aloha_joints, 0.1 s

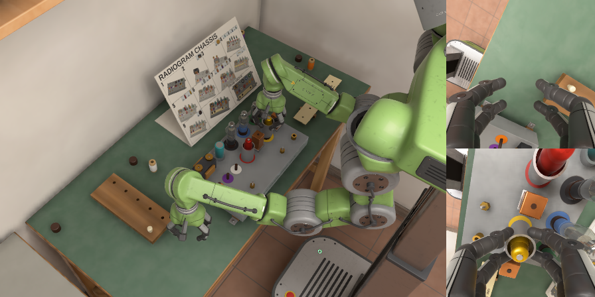R joints -16 -9 50 72 120 147 117, 472 -83 136, 0 0 -100, 94 33 0, 18, tips 19 -16 145, 18 17 145, -18 18 145, -18 -19 145. L joints 30 -17 64 64 123 144 -58, 424 396 145, -1 0 -100, 88 48 -1, 42, tips 18 29 147, 18 -29 147, -18 -29 146, -18 28 147. Torso joints 826. Base. Camera 11 806 1341, 35 -47 -81, -80 -60 1
[0.524, -0.296, 1.117, 1.110, 2.145, 2.515, -1.021, 0.33, 0.018, 0.029, 0.147, 0.018, -0.029, 0.147, -0.018, -0.029, 0.146, -0.018, 0.028, 0.147, -0.287, -0.162, 0.876, 1.254, 2.097, 2.572, 2.049, 0.14, 0.019, -0.016, 0.145, 0.018, 0.017, 0.145, -0.018, 0.018, 0.145, -0.018, -0.019, 0.145, 0.826, 0.000, 0.000, 0.000]

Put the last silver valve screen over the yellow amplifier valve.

[0.524, -0.296, 1.118, 1.111, 2.145, 2.515, -1.021, 0.33, 0.018, 0.030, 0.147, 0.018, -0.029, 0.147, -0.018, -0.028, 0.147, -0.018, 0.029, 0.147, -0.283, -0.155, 0.849, 1.262, 2.119, 2.551, 2.061, 0.02, 0.017, 0.003, 0.136, 0.023, -0.014, 0.129, -0.013, -0.014, 0.128, -0.014, 0.015, 0.126, 0.826, 0.000, 0.000, 0.000]
